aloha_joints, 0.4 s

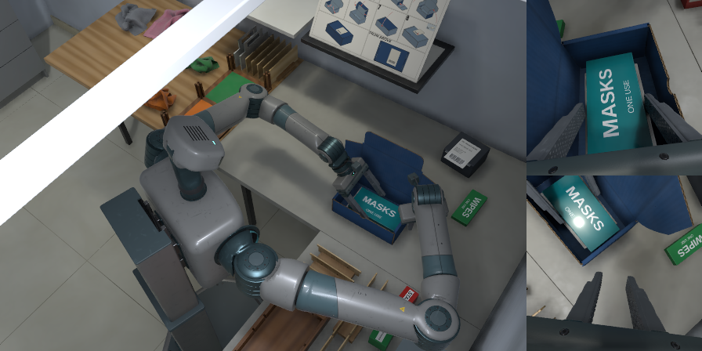R joints 85 59 -84 112 83 -78 -8, 610 -302 154, 22 16 -96, 86 -50 12, 40. L joints 69 22 -89 102 59 -49 11, 606 -115 40, 24 -60 -76, -95 -30 -7, 99. Torso joints 693. Base. Camera -160 -777 1598, 28 52 -81, 81 -57 -8
[1.209, 0.376, -1.545, 1.779, 1.029, -0.853, 0.185, 0.77, 1.483, 1.027, -1.458, 1.952, 1.455, -1.360, -0.131, 0.31, 0.693, 0.000, 0.000, 0.000]

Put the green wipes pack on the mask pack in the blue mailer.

[1.258, 0.383, -1.521, 1.819, 1.071, -0.899, 0.204, 0.77, 1.481, 1.022, -1.459, 1.941, 1.454, -1.358, -0.129, 0.36, 0.693, 0.000, 0.000, 0.000]
